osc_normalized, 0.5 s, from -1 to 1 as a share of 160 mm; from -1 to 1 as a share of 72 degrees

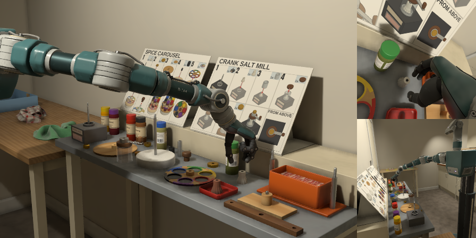R 532 -635 86, -2 1 -100, 91 -42 -2, 36, tips 15 21 124, 24 72 125, 6 72 125, -10 41 65, -21 39 59. Camera -644 -1472 569, 71 66 -24, 68 -73 0

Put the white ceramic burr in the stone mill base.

[0.092, -0.007, -0.099, 0.000, 0.001, -0.013, 0.24, 0.000, 0.000, 0.000, 0.000, 0.000, 0.000, 0.000, 0.000, 0.000, 0.000, -0.006, 0.003, 0.000, 0.000, 0.000]
